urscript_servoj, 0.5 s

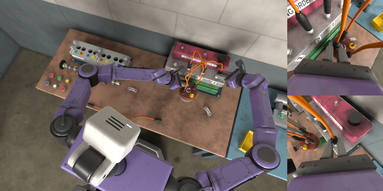R joints 90 48 76 66 121 61 -83, 665 -242 240, 29 64 -71, 91 -42 -1, 17. L joints 71 23 92 91 46 47 8, 566 -86 191, 41 -59 -70, -82 -58 1, 17. Torso joints 832. Base. Camera 102 -110 1206, 28 19 -94, 43 -90 -5
servoj([1.5647, 0.8420, 1.3276, 1.1510, 2.1190, 1.0593, -1.4558]) # right
rq_move(208) # right
servoj([1.2360, 0.4077, 1.6029, 1.5857, 0.7998, 0.8232, 0.1412]) # left
rq_move(208) # left
set_torso([0.832])
set_base([0.000, 0.000, 0.0000])

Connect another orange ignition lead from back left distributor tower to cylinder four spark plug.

servoj([1.5353, 0.8082, 1.3227, 1.0981, 2.1214, 1.0635, -1.4767]) # right
rq_move(255) # right
servoj([1.2269, 0.3855, 1.5911, 1.5335, 0.8421, 0.8149, 0.1024]) # left
rq_move(254) # left
set_base([0.000, 0.000, 0.0004])
